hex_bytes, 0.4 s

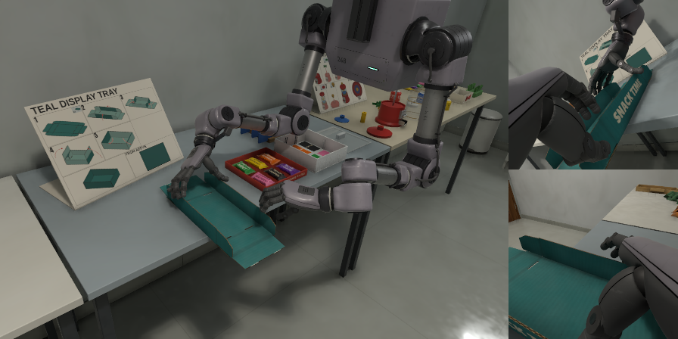R -105 571 875, 36 83 -42, -67 -8 -73, 96, tips 16 -38 106, 29 132 105, 5 133 106, -19 133 102, -45 124 82. L 82 558 786, -60 79 16, 76 62 -19, 39, tips 15 -20 125, 23 -73 125, 5 -73 125, -13 -74 122, -34 -74 109. Base. Camera 1378, 3 49 87, 100 -6 0

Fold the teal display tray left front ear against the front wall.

8008008008008008000008008008008008008008008008008008008008008008006817048CA7E987B8B397A800800800800800800800800800800800800800800800800800800
